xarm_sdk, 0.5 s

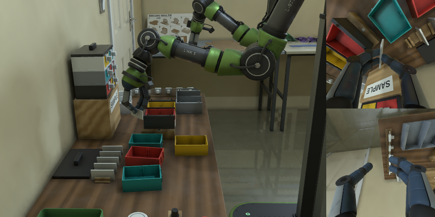R 412 -425 216, 25 1 -97, 1 100 1, 36, tips 0 -27 145, 12 26 147, -12 26 147. L 605 125 122, 1 -15 -99, 75 66 -9, 0, tips 0 8 143, 12 -7 146, -12 -6 146. Base. Camera 438 1246 542, 6 -93 -35, -100 -6 -3
right.set_servo_cartesian([412.3, -424.6, 215.8, 179.5, 14.4, 179.2])
right.set_gripper_position(244)
right.move_thumb(0.0, -26.9, 145.3)
right.move_index(11.5, 26.4, 146.7)
right.move_middle(-11.5, 26.3, 146.8)
left.set_servo_cartesian([605.2, 125.2, 122.3, -174.8, 6.9, 131.9])
left.set_gripper_position(0)
left.move_thumb(0.0, 8.0, 143.5)
left.move_index(11.5, -6.6, 145.5)
left.move_middle(-11.5, -6.1, 146.0)
base.move(0.0, 0.0, 0.0)

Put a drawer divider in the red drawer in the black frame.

right.set_servo_cartesian([412.4, -424.6, 215.8, 179.5, 14.4, 179.2])
right.set_gripper_position(240)
right.move_index(11.5, 26.3, 146.8)
right.move_middle(-11.5, 26.2, 146.9)
left.set_servo_cartesian([542.1, 62.4, 127.0, -173.5, 6.9, 98.0])
left.set_gripper_position(4)
left.move_thumb(0.0, -19.5, 126.1)
left.move_index(11.5, 15.9, 132.5)
left.move_middle(-11.5, 17.8, 131.9)
base.move(0.0, -0.1, 0.0)
